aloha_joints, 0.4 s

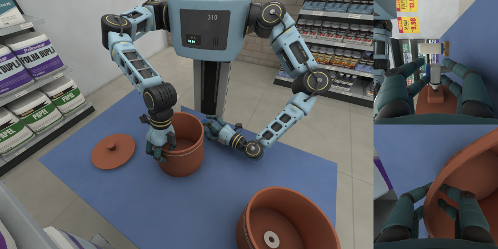R joints 95 5 -111 65 -88 71 80, 573 -15 115, 19 -6 -98, -92 33 -20, 0, tips 19 -6 130, 19 10 130, -19 10 130, -19 -6 131. L joints 42 47 -81 79 -25 76 58, 339 81 60, -40 -91 -5, 2 5 -100, 32, tips 19 20 131, 19 -29 131, -19 -16 129, -19 16 129. Torso joints 646. Base. Camera 838 194 596, -64 -26 -72, -33 94 -5
[0.726, 0.822, -1.409, 1.386, -0.431, 1.331, 1.018, 0.29, 0.019, 0.020, 0.131, 0.019, -0.029, 0.131, -0.019, -0.016, 0.129, -0.019, 0.016, 0.129, 1.664, 0.090, -1.934, 1.140, -1.542, 1.243, 1.404, 0.00, 0.019, -0.006, 0.130, 0.019, 0.010, 0.130, -0.019, 0.010, 0.130, -0.019, -0.006, 0.131, 0.646, 0.000, 0.000, 0.000]

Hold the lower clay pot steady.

[0.769, 0.787, -1.425, 1.358, -0.462, 1.336, 1.075, 0.29, 0.019, 0.020, 0.131, 0.019, -0.029, 0.131, -0.019, 0.000, 0.122, -0.019, 0.000, 0.122, 1.667, 0.090, -1.936, 1.146, -1.546, 1.243, 1.411, 0.00, 0.019, 0.022, 0.110, 0.019, -0.032, 0.096, -0.019, -0.031, 0.097, -0.019, 0.034, 0.095, 0.646, 0.000, 0.000, 0.000]
